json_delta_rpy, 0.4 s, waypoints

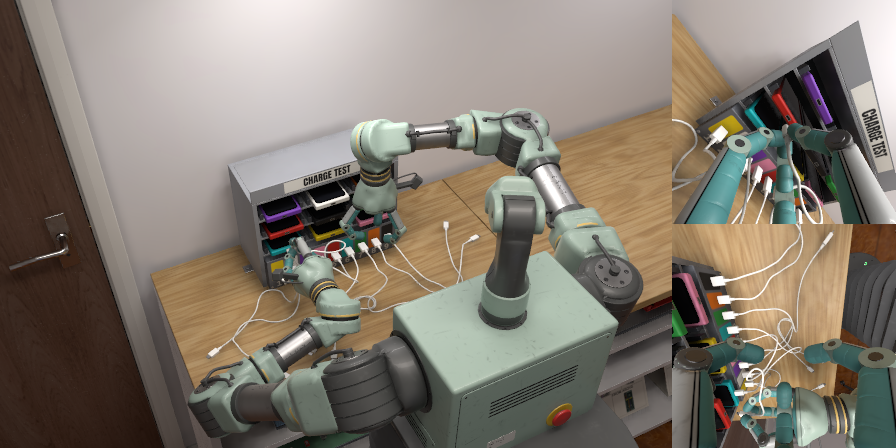R 499 -37 200, 0 0 -100, -81 58 0, 48, tips 0 -32 132, 28 16 133, -27 16 132. L 584 114 154, 100 -1 -7, 7 0 100, 1, tips 0 13 146, 1 -5 142, -7 -3 146. Base. Camera -544 495 1253, 69 -30 -66, -42 -91 -3

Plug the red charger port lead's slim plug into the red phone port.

{"right": {"position": {"x": 0.1, "y": -0.1, "z": -0.2}, "thumb": {"thumb_x": 0.0, "thumb_y": 0.0, "thumb_z": -0.2}, "index": {"index_x": -0.4, "index_y": -0.4, "index_z": 0.1}, "middle": {"middle_x": -0.3, "middle_y": 0.0, "middle_z": 0.0}}, "left": {"position": {"x": 9.8, "y": -1.7, "z": -0.4}, "rotation": {"roll": 8.5, "pitch": -0.7, "yaw": 1.3}, "grip": 0.34, "thumb": {"thumb_x": 0.0, "thumb_y": -35.8, "thumb_z": -27.5}, "index": {"index_x": -32.0, "index_y": 23.0, "index_z": -38.9}, "middle": {"middle_x": 39.7, "middle_y": 22.0, "middle_z": -45.0}}, "base": {"forward": 0.1, "left": 0.0, "turn_left": 0.0}}
